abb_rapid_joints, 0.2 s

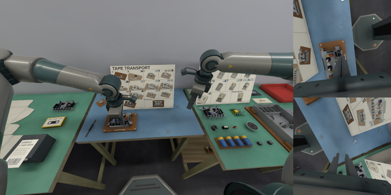R joints 107 56 -103 125 -82 86 12, 489 -282 134, 0 0 -100, 83 -56 0, 24. L joints 102 32 -108 130 -89 74 6, 444 110 67, 0 0 -100, -100 1 0, 1. Torso joints 629. Base. Camera 137 -7 558, 71 -5 -70, -7 -100 0
T_ROB_R: MoveAbsJ [107.3,56.1,-103.3,124.9,-81.6,85.7,11.7], vmax, fine, tool0;
T_ROB_R: g_MoveTo 24.3;
T_ROB_L: MoveAbsJ [102.4,31.6,-107.9,129.8,-89.0,74.5,5.8], vmax, fine, tool0;
T_ROB_L: g_MoveTo 0.8;
Set_torso [629.4];
Set_base [0.0,0.0,0.0];

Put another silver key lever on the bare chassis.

T_ROB_R: MoveAbsJ [107.4,56.1,-103.3,124.9,-81.5,85.8,11.7], vmax, fine, tool0;
T_ROB_L: MoveAbsJ [102.9,31.5,-108.9,130.0,-89.2,73.7,6.0], vmax, fine, tool0;
T_ROB_L: g_MoveTo 0.0;
